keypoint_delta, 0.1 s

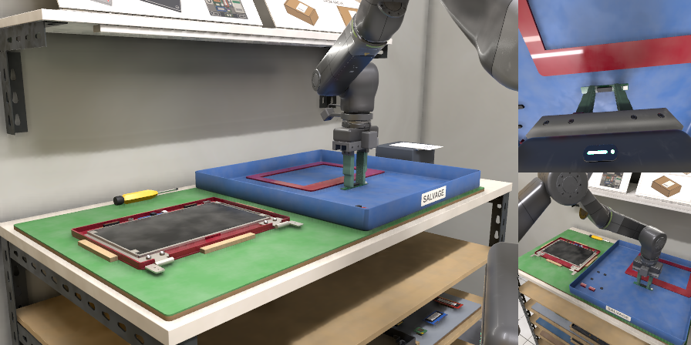R 215 238 1095, 0 100 0, 72 0 70, 37. Base. Camera 1064, 0 20 98, 100 0 0

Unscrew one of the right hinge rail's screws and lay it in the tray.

R500499498 B500500500
